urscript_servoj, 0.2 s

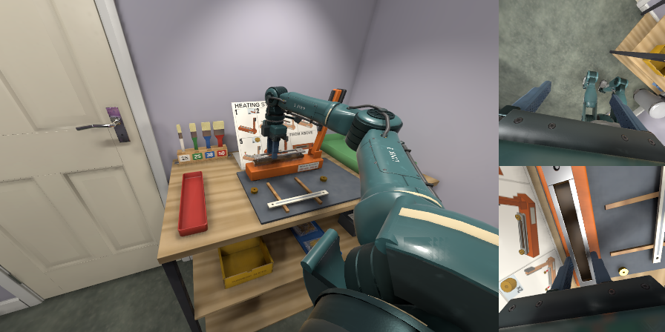R joints 118 66 -112 67 -81 98 -67, 478 -528 103, 0 0 -100, -91 41 0, 33. L joints -6 125 36 119 -46 95 -136, 309 279 220, 0 0 -100, 0 -100 0, 110. Torso joints 249. Base. Head -42 29. Camera 97 -61 382, 65 -58 -49, -67 -74 0
servoj([2.0676, 1.1452, -1.9605, 1.1620, -1.4187, 1.7089, -1.1616]) # right
rq_move(179) # right
servoj([-0.0987, 2.1875, 0.6356, 2.0689, -0.7949, 1.6495, -2.3758]) # left
rq_move(0) # left
set_torso([0.249])
set_base([0.000, 0.000, 0.0000])
set_head([-0.7360, 0.5138])

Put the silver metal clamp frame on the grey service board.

servoj([2.1060, 1.1419, -1.9697, 1.1631, -1.4141, 1.7384, -1.1590]) # right
rq_move(255) # right
servoj([-0.0992, 2.1846, 0.6334, 2.0739, -0.7982, 1.6460, -2.3740]) # left
set_torso([0.250])
set_base([0.000, 0.000, 0.0004])
